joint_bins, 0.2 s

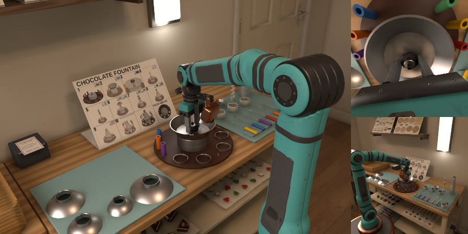R joints 27 -7 117 0 71 157, 508 -226 87, -1 0 -100, -6 -100 0, 44. Camera -136 676 729, 56 -69 -47, -79 -61 -5

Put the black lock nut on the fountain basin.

128 128 128 128 128 128 79
